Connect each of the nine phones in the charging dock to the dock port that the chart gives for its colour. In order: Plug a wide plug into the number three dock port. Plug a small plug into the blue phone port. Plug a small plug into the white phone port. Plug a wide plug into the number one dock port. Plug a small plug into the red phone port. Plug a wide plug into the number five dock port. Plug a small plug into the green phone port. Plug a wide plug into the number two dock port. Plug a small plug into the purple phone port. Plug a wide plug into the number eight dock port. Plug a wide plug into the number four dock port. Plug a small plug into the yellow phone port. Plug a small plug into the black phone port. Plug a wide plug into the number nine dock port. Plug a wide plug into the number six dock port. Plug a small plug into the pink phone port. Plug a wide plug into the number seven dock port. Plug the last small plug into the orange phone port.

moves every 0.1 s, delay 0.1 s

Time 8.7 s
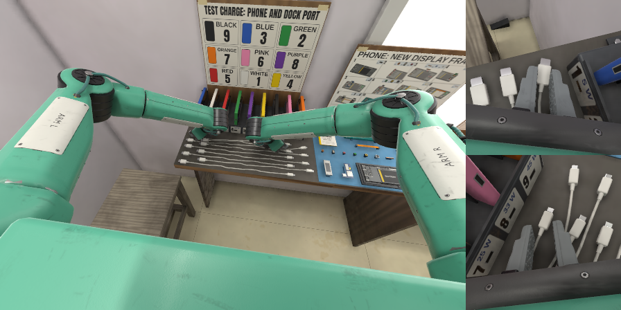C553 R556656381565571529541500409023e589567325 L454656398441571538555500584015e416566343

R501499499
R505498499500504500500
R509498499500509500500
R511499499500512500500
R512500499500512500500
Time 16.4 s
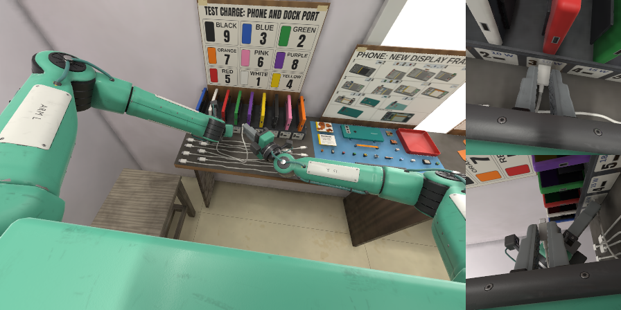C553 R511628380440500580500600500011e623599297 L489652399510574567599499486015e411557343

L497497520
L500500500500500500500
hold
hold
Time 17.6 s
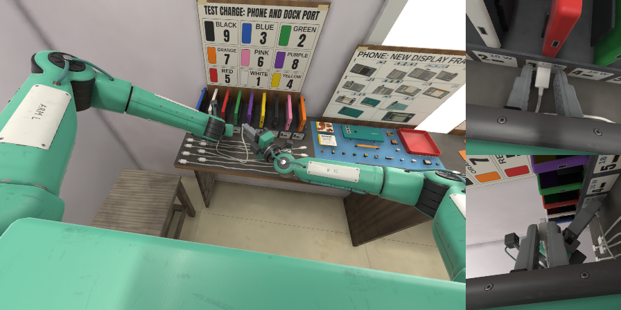C553 R510628380440500580500600499011e623599296 L489652399510574566599499485027e410556342

L499495495
L498489491
R498499499 L497479483
R495499500 L496469475
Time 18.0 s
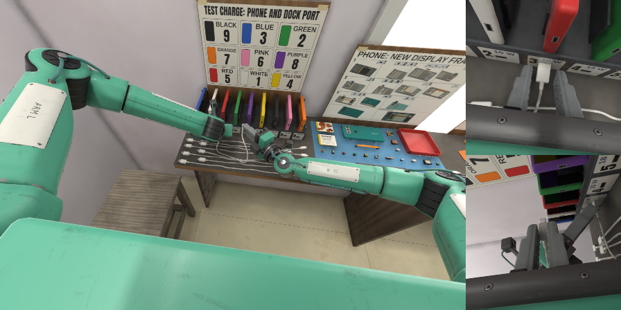C553 R510628380440500580500600500011e623599296 L488649396510574566599499485027e409555342

R484500503 L491462471500497500500
R471501507 L485459472500494500500e484474492
R457502511 L474463480501486500500e485476492
R446502514 L462469489501478501500
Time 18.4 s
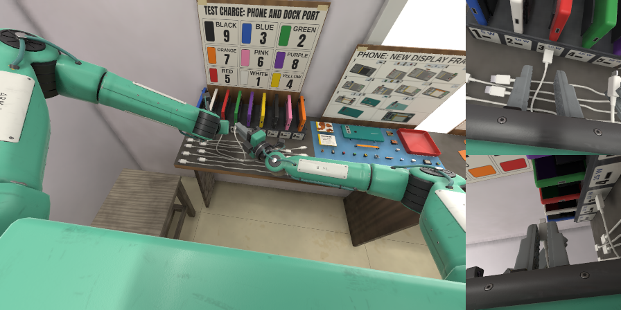C553 R501629382440500580500600500011e617600300 L483633385506574567600499492027e402545339

R441503516 L453475497501472501500
R441503516 L447478501501467501500
R447504515 L446479503501466501500
R454506515 L448479503501467501500
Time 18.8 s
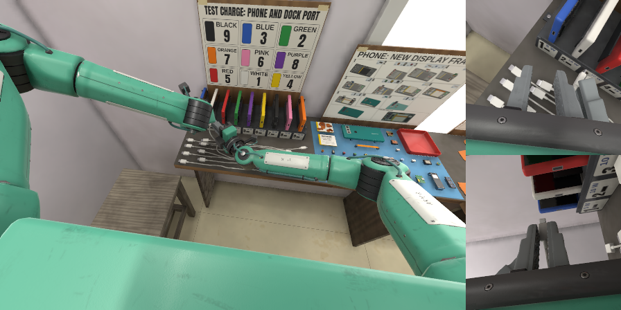C553 R476631389440500580500600500011e595604310 L463623384476573564594500535027e395540335

R467509515 L457482502501472501500
R480511514 L468487501501479501500
R492510511 L482492500501487501500
R497507506 L493496500
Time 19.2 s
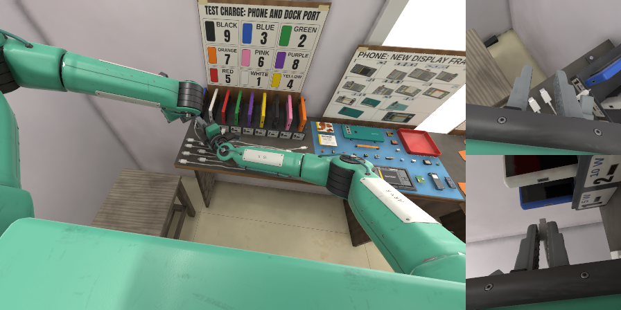C553 R463635396440500580500600500011e578607313 L446616385454572552575500566027e390538332

R500503502
L500498499
R501499499
hold
hold
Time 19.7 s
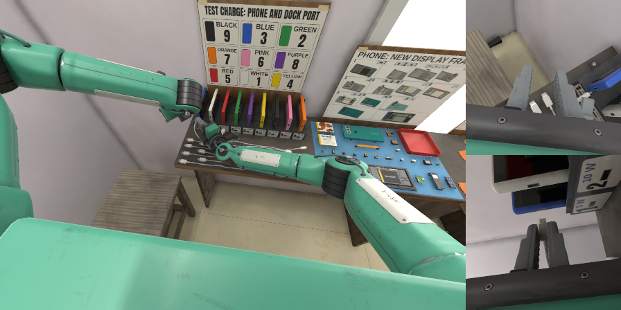C553 R463637398440500580500600500011e575608313 L445616385453571552574500568027e390538332

hold
hold
R502498498 L502499498
Le505498502
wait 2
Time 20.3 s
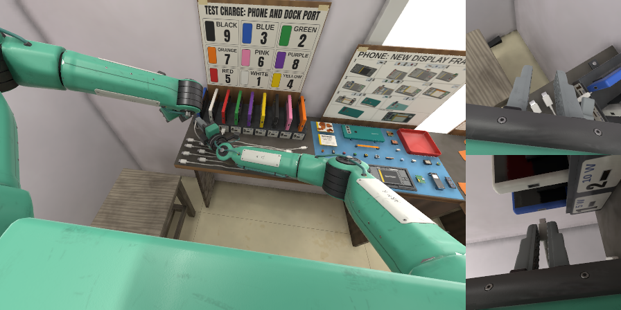C553 R463637397440500580500600500011e575608313 L445616385453571552574500568027e390537332

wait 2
R500499500
R500499502
R500500502
R500500502
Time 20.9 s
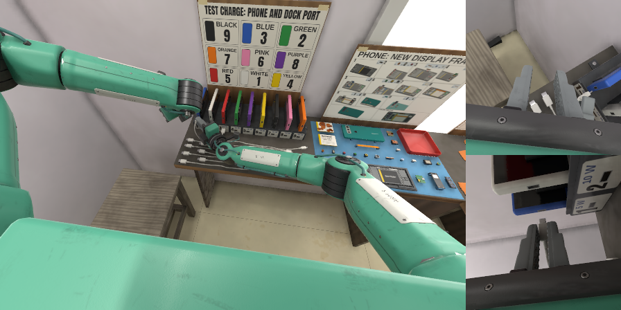C553 R463637398440500580500600500011e575608313 L445616385453571552574500568027e390537332

R501499502
R502498503
R502498504
R501498504
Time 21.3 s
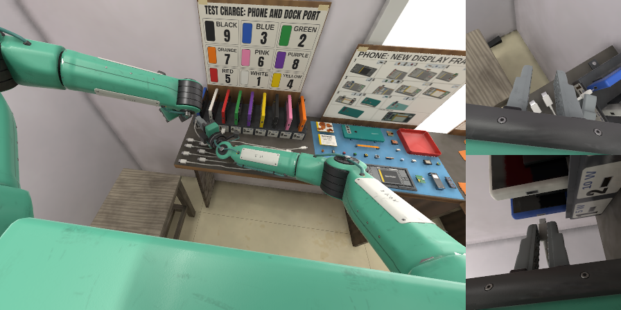C553 R463637400440500580500600500011e574608313 L445616385453571552574500568027e390537332

R501498504
R502499504
R503499505500500500500
R504498507
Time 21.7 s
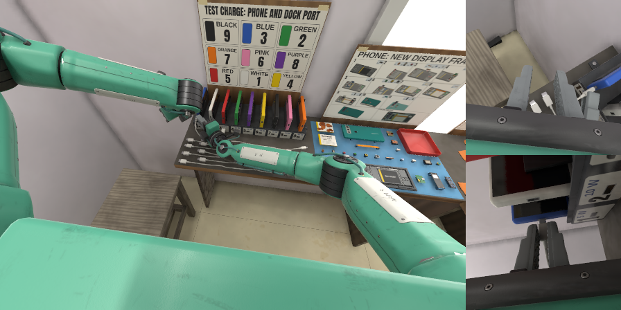C553 R463637401439500580500600500011e573607314 L445616385453571552574500568027e390537332

R504498508
R505498510
R505498511
R505498510
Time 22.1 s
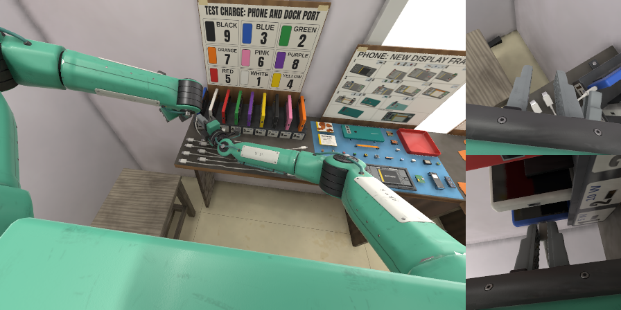C553 R463637403439500579500600500011e573607315 L445616385453571552574500568027e391537332

R507498512
R507497515
R508497517 L501500501
R509497518
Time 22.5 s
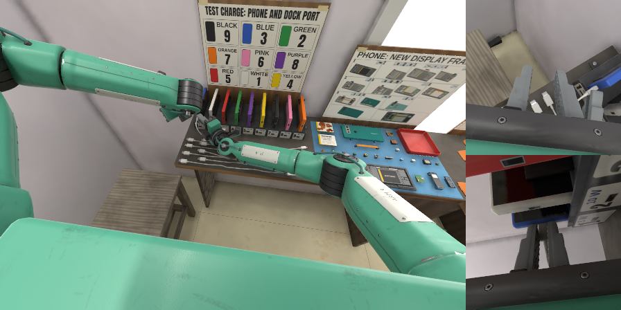C553 R463637404437501578500600499011e573607315 L445615386453571552574500568027e391537333

R510497519
R510497519
R501500500500500500500
hold
